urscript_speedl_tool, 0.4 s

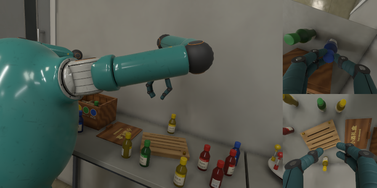R 107 269 886, 0 100 0, -91 0 41, 28, tips 0 -23 145, 12 22 146, -12 22 147. L -383 424 1259, 0 99 -11, 17 11 98, 11, tips 0 15 145, 12 -13 146, -12 -14 146. Base. Camera 541, 4 29 96, 99 -12 0

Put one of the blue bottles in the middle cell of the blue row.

speedl(in_tool([0.000, 0.000, 0.000, 0.00, 0.00, 0.00]), a=5) # right
rq_move(197) # right
set_thumb([0.000, 0.000, 0.000]) # right
set_index([0.000, 0.000, 0.000]) # right
set_middle([0.000, 0.000, 0.000]) # right
speedl(in_tool([-0.004, -0.020, -0.182, 0.00, 0.00, 0.01]), a=5) # left
rq_move(255) # left
set_thumb([0.000, 0.000, 0.000]) # left
set_index([0.000, 0.000, 0.000]) # left
set_middle([0.000, 0.000, 0.000]) # left
set_base([0.000, 0.000, 0.000])
